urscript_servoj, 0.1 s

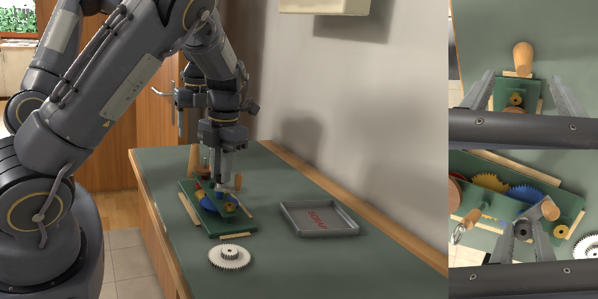R joints -13 38 21 97 -34 63 -150, 442 -33 995, 0 0 -100, 36 -93 0, 22. L joints 8 25 20 97 -31 66 -69, 466 204 1027, 0 0 -100, 100 -7 0, 70. Torso joints 544. Base. Camera 106 -772 1330, 40 86 -32, 91 -40 5
servoj([-0.2215, 0.6649, 0.3704, 1.6876, -0.5976, 1.0975, -2.6192]) # right
rq_move(204) # right
servoj([0.1361, 0.4417, 0.3516, 1.6885, -0.5419, 1.1604, -1.1977]) # left
rq_move(93) # left
set_torso([0.544])
set_base([0.000, 0.000, 0.0000])

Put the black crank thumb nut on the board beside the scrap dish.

servoj([-0.1870, 0.6684, 0.4198, 1.6852, -0.6219, 1.1181, -2.8155]) # right
rq_move(255) # right
